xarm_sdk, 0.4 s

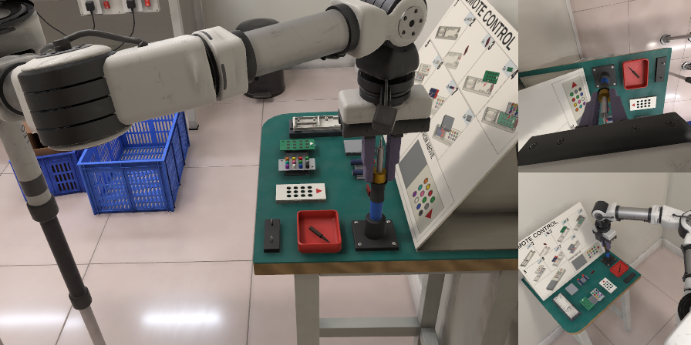R 781 -98 124, 0 0 -100, -100 -8 0, 19. Base. Camera 669 -721 570, -7 81 -58, 100 4 -7
arm.set_servo_cartesian([781.4, -98.1, 124.1, -179.9, -0.1, -85.5])
arm.set_gripper_position(146)
base.move(0.0, 0.0, 0.0)

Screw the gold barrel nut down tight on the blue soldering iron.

arm.set_servo_cartesian([781.5, -98.3, 124.2, -179.9, -0.1, -84.0])
arm.set_gripper_position(308)
